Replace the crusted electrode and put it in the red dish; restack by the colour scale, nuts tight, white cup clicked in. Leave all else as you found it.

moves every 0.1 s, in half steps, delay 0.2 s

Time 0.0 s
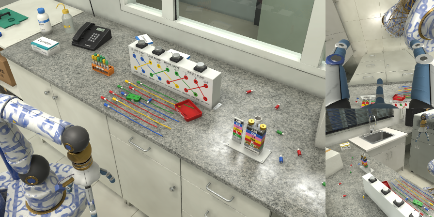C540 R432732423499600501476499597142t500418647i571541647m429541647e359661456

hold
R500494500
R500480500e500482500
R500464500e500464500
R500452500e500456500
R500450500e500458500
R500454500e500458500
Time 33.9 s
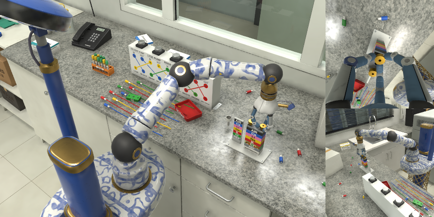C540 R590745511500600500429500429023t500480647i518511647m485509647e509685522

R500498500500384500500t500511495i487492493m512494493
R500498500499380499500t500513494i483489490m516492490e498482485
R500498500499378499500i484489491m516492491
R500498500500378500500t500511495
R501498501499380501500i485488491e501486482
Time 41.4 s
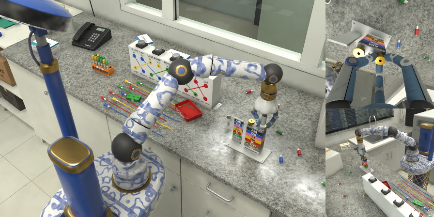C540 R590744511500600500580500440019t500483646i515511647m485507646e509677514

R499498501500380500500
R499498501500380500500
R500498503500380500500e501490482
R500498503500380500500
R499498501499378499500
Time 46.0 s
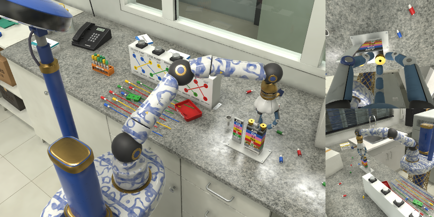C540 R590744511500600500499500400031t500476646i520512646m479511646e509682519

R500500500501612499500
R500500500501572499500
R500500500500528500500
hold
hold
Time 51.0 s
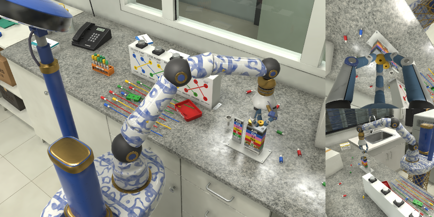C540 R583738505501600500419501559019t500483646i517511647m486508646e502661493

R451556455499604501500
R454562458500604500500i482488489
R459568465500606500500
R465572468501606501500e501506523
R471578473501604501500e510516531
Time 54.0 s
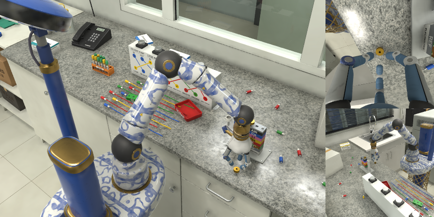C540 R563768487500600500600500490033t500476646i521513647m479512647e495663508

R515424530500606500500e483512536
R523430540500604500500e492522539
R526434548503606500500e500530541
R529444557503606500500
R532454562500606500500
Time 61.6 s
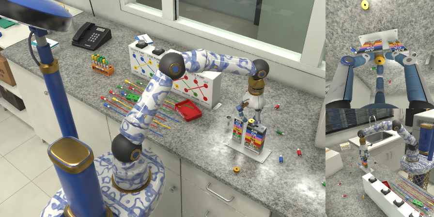C540 R580745519500600499505501600030t500477646i521512647m481512646e501667508

R500500500501620501500e496516529
R500500500501620501500
R500500500500620500500
R499500499500622500500
R500500500500622500500e497520530
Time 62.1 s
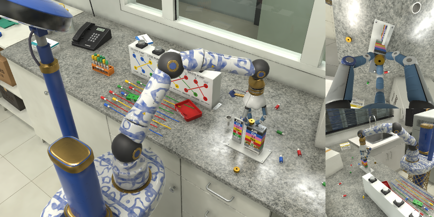C540 R580745519500600500592500539030t500477647i520512647m480512646e500670514

R500500500500620500500
R500500500500620500500
R500500500501620499500e497522527
R500500500501620499500
R500500500500620500500
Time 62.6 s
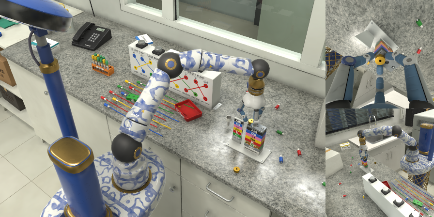C540 R580745519500600500576500435030t500477647i520512647m480512646e499675522

R500500500500622500500
R500500500500622500500e501526525
R500500500501620499500
R500502500501620499500
R499500499500612500500e504526520
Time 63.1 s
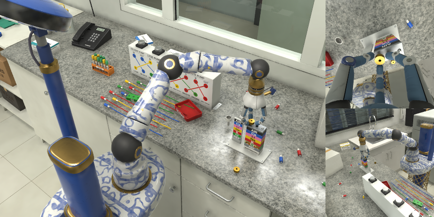C540 R580745519500600500474500403030t500477647i520512647m480512646e499682528

R499500499501572501500
hold
R500500500500504500500
hold
hold
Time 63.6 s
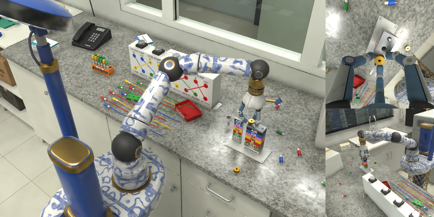C540 R580745519500600500428500431030t500477647i520512647m480512646e500685530

R500500500500496500500t500503500i498498500m502499500
R500500500500494500500t500506500i496497500m503498500
R500498500500494500500m503498500
R499498499500492500500t500506500i496498500m504497500
R499500499500484500500t500500499i499500500
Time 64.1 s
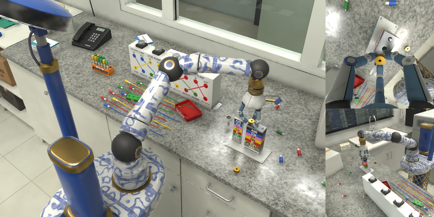C540 R580745520500600500430500428024t500481647i518510647m483510646e500685530

R499500499500472500500m504498500
R500500500500438500500t500505498i497497498m502499499
R500498500500402500500t500511496i491494495m507496496e499482486
R501498499500384500500t500513495i486490493m512494493
R501498499500380500500t500513494i485490492m514493492
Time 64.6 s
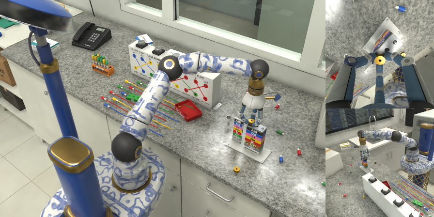C540 R580745519500600500469500405020t500482647i517511647m485508646e499682528

R500498500499378499500t500514494i485489491m516493491
R500498500499380499500i485488491m517493491e498478479
R500498500500380500500
R501498499500380500500
R500498500500378500500e502482477
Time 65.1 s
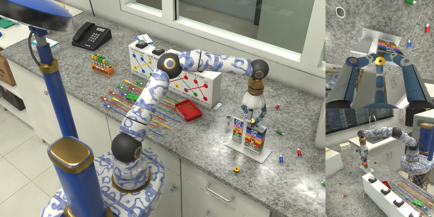C540 R580745519500600500572500430018t500484647i515510646m485508646e499675522

R500498500500378500500
R501498501499380501500
R501498501499380499500
R500498503499380499500
R499496501500380500500e503486479
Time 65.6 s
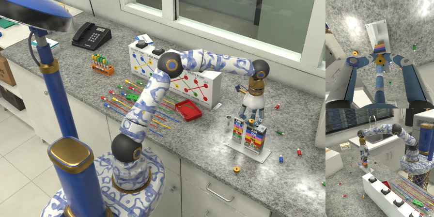C540 R580745519500600500594500534019t500484647i515510646m485508646e500670515

R499498501500380500500
R499498501500380500500
R499496501500380500500
R499496501499378501500
R499498501499380499500
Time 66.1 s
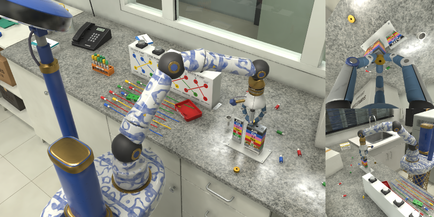C540 R580745519500600500511500599019t500483647i515510646m485508646e501667508

R499498501500380500500i486488491m518493490e503492481
R497496500500380500500
R497498500499378501500
R497496500500380500500
R497496500500388500500
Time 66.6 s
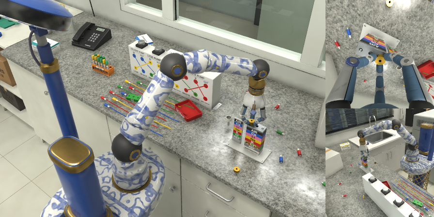C540 R580745519500600500416500554018t500483647i516509646m485508646e503665502

R499496499500428500500
R499498499500472500500
hold
hold
R499498499500506500500t500511495i489491494m513495493
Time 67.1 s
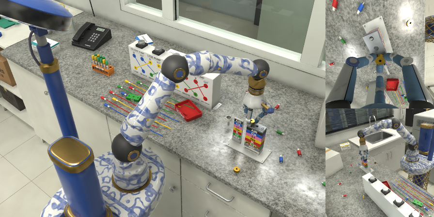C540 R580745520500600500400500502018t500483647i516509646m485509646e503664498

R499496499500510500500t500504498i496497498m505498498
R499496499500516500500t500499500i500501500m499500500
R499498499500528500500t500499500i501501500m499500500
R499498499500562500500t500499500i501501500m499501500e495506517
R499500499501598501500t500498499i502501499m498501499
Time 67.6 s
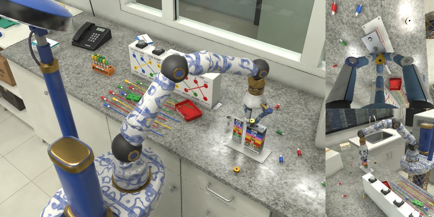C540 R580745519500600500401500515023t500481647i518510647m484510647e503664499

R500500500501616501500t500495499i503502499m496501499
R500500500500620500500t500495499i502501500
R500500500500620500500t500497500m498501501e493508529
R499500501500622500500
R500500500500622500500t500501500
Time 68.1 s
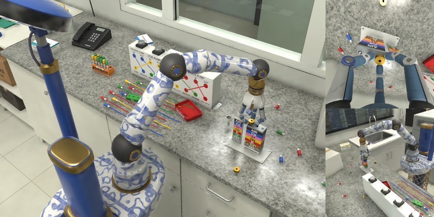C540 R580745519500600500461500592031t500476646i520512646m480511646e501666505

R500500500500620500500
R500500500501620501500
R500500500503620500500e496514529
R500500500501620499500
R499500501500620500500
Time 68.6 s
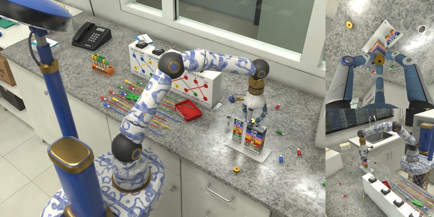C540 R580745519500600500566500575030t500476647i520512646m480512647e500669512

R500500500500620500500
R501500499500620500500
R499500499501620501500e498520528
R500500500503620500500
R500500500500620500500
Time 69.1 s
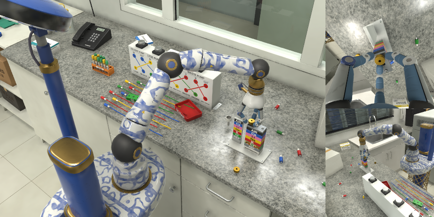C540 R580745519500600500596500474030t500476647i520512646m480512647e499673519

R500500500500620500500e498524526
R500500500500620500500
R500500500500620500500
R499500499500622500500e500526524
R500500500501620499500
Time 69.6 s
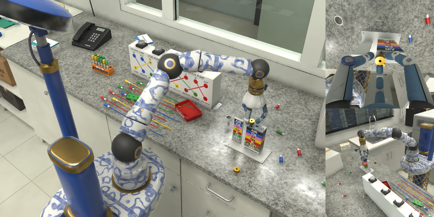C540 R580745519500600500519500402030t500476647i520512646m480512647e499679525

R499500501500620500500
R499500499500612500500e504526520
R500500500500572500500
R500500500500526500500
hold
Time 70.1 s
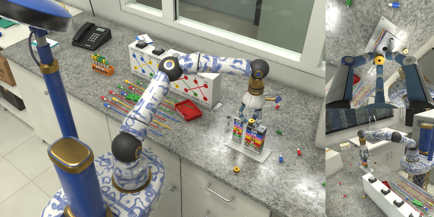C540 R580744519500600500429500429030t500476647i520512646m480512647e499685530

R500500500
Rt500503500i498499500m503498500
R500500500500498500500t500505500i496498500m505497500
R500500500500496500500t500505500i496498500
R500500500500494500500t500505500i496498500m505497500
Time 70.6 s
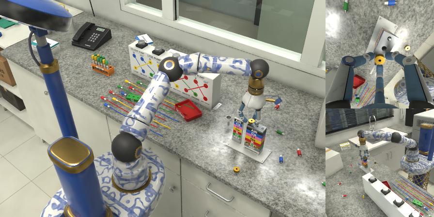C540 R580745519500600500429500430026t500479647i519511646m482510647e499685530

R500500500500490500500t500499500i500499500m505497500
R500500500500484500500t500504499i496497498m505497498
R500500500500472500500t500509496i490493495m510494494
R501500499500438500500t500510496i488492494m512494493
R501498499500402500500t500509496e498480485
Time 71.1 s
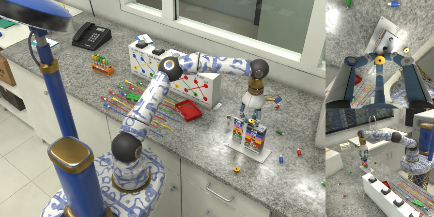C540 R580745519500600500439500421020t500482647i517510647m485508647e499684530

R500498500500384500500i488491493m512495493
R500498500500380500500t500511495i488490493m514494492
R500498500500378500500t500512494i486489491m516493491e499476477
R500498500500378500500
R500498500500380500500i486488491
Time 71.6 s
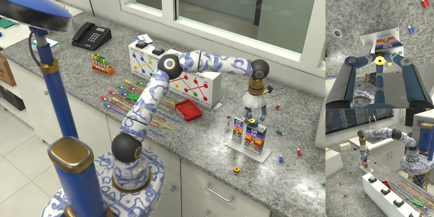C540 R580745519500600500535500406019t500482646i515510646m485508646e499678524

R500496500500380500500m517492491e502478477
R499496501500380500500
R500498503499380499500
R499496501499380499500
R499496501499380501500e503486476
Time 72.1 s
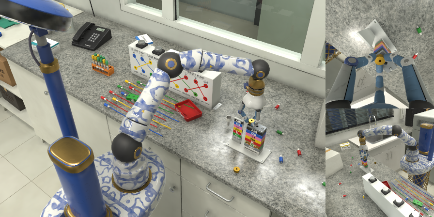C540 R580745519500600500599500490019t500483646i515510646m485508646e499672518

R499498501499378501500
R499496501500378500500m518493490
R499496501500380500500
R499496501500380500500e505488477
R497496500500380500500
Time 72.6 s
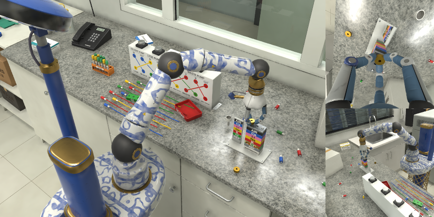C540 R580745519500600500553500585019t500482646i515510646m485508646e500668510

R497496500499378501500
R497496500499378501500
R497496500500380500500
R499496499500380500500e502492480
R499496499499380499500i487488492m518494491
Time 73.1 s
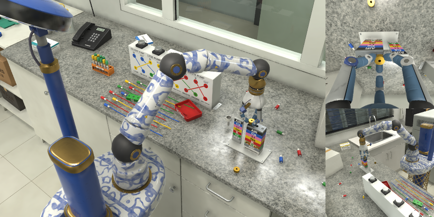C540 R580745520500600500447500585019t500482646i515510646m485508646e502665504

R499496499499380499500
R499496499500388500500
R500496497500428500500
hold
R500496497500496500500
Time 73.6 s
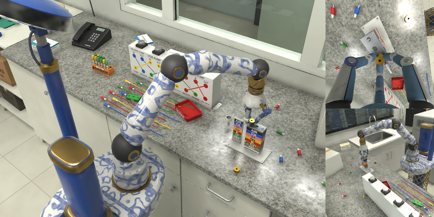C540 R580745520500600500400500505019t500482646i516509646m486508646e503664499

hold
Rt500509496i489492494m513495493
R500498497500504500500t500503499i496497498m504498498
R500498497500510500500t500499500i501500500m499500500
R500498500500516500500t500499500i501500500m499501500
R500498500500528500500t500498500i502500500m499501500
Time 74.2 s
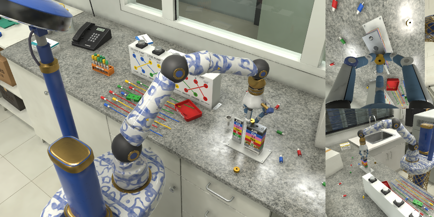C540 R580745519500600500400500506021t500481647i517510646m484509647e503664499

R500498500500564500500t500498500i502501500
R500500500500600500500t500497499i503501499m498501499e493506523
R500500500500616500500t500498500i501501500
R499500501501620501500t500499500
R499500499503620500500m498501500
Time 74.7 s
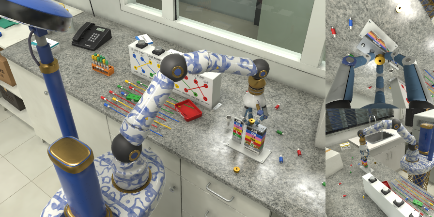C540 R580744519500600500426500567028t500478646i520511646m482511646e502665503

R500500500500620500500i501500500e491510527
R500500500500620500500
R500500500500620500500t500499500i501501500
R499500499501620501500
R500500500501620501500m499500500e496514529
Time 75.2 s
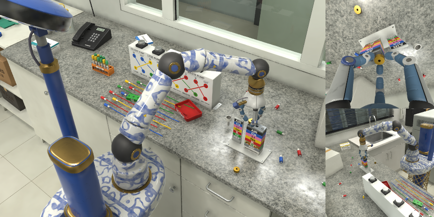C540 R580744519500600500527500596030t500477646i520511646m480512646e500667509

R501500501500620500500
R500500500500622500500
R499500499500622500500
R499500499500620500500e496520529
R500500500500620500500
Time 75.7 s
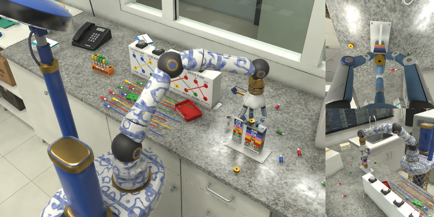C540 R580744519500600500598500518031t500476646i521512646m480512646e500671516

R501500501501620499500
R500500500501620499500e497520527
R499500499500620500500
R500500500500620500500
R500500500501620499500e500524524
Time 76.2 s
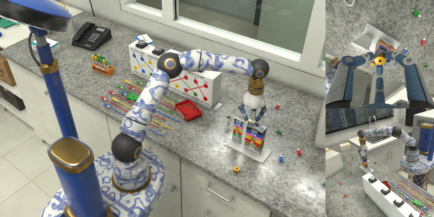C540 R580744519500600500559500420031t500476646i521512646m480512646e499677523

R500500500501622499500
R500500500500622500500
R500500500501620501500e505528521
R500500500500612500500
R500500500500570500500
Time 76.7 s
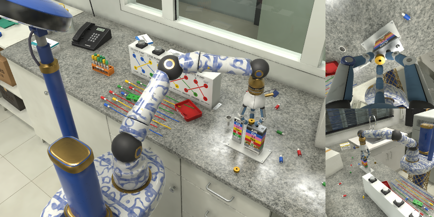C540 R580744519500600500453500412031t500476646i521512646m479512646e499683529

R499500499500526500500
hold
hold
R501500501500496500500t500503500i498499500m502499500
R500500500500494500500t500505500i496498500m504498500
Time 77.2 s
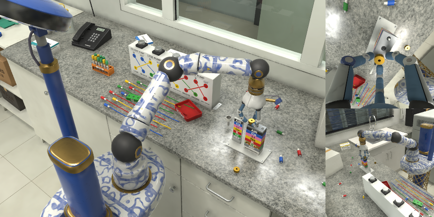C540 R580744519500600500428500431031t500476646i521512646m479512646e500685530

R500500500500494500500
R500500500500492500500t500505500i496498500m504498500
R500500500500484500500t500499500i496497500m504498500
R499498499500472500500t500499500i500499500m504498500
R499498499500438500500t500504498i497497498m503498498
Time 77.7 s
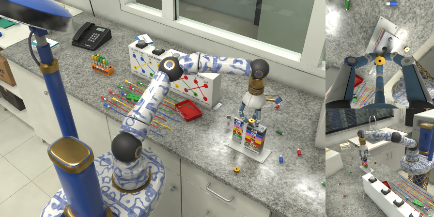C540 R580744519500600500434500425022t500481647i517510647m484509647e500684530

R500500500500402500500t500511496i491494495m508496495e498482487
R501500501500384500500t500514494i484490491m514492491
R500498500500378500500t500514494i484490491m516492491
R500498500500378500500t500512495i484489491e499476477
R500498500500380500500i485489491
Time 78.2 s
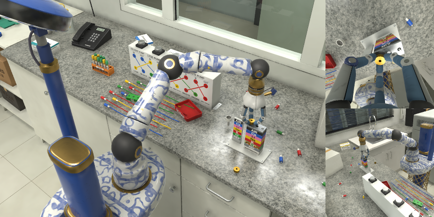C540 R580744519500600500514500401019t500483646i515511646m485508646e499679526

R500498500500380500500
R500498500500380500500e500480476
R500498500500378500500
R500498500499378499500
R499498501499380499500
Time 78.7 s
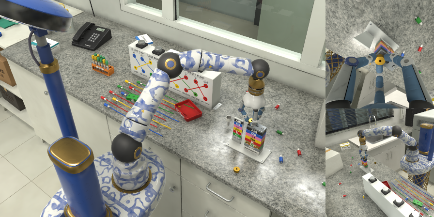C540 R580745519500600500595500468019t500483646i515511646m485508646e499673519

R499498501499380501500e503486479
R499498501499380501500t500512494m516494492
R499498501500380500500
R499498501500380500500
R499498501500380500500
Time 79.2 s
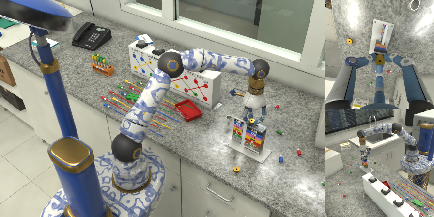C540 R580745519500600500570500571019t500483646i514511646m485508646e500669512

R499498501500378500500i486489492m517493491e503490479
R499496501500380500500
R499498501497380500500
R499498501499380499500
R497498500500380500500
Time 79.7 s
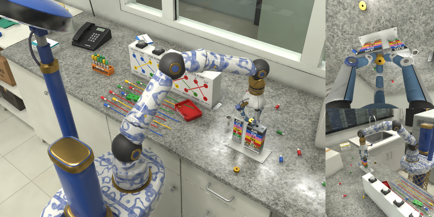C540 R580745519500600500467500595019t500483646i514510646m485508646e501666506

R499498499500380500500e505494480
R499496499499380501500
R499496499500388500500
R499498499500428500500m516494492
R499498499500472500500
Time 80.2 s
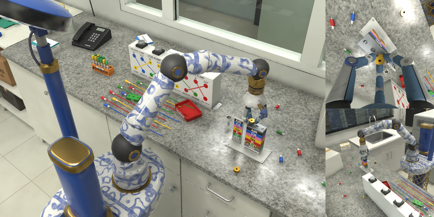C540 R580744519500600500401500515019t500483646i515510646m485508646e503664500

hold
hold
hold
hold
R500498500500504500500t500507497i492495496m508497496
R500498500500510500500t500499500i499500500m501500500
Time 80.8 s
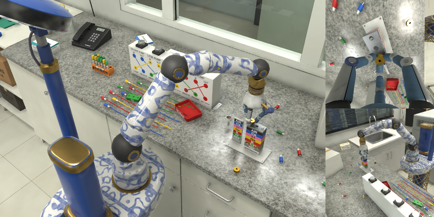C540 R580744519500600500400500503019t500483646i515510646m485508646e503664499

R499498499500516500500i501500500m499500500
R499498499500526500500t500498500i501501500m499500500
R500498500500562500500t500498500i501501500m499501500
R500500500500600500500t500498500i502502500m498501500
R500500500500618500500t500498499m497501499e493506526
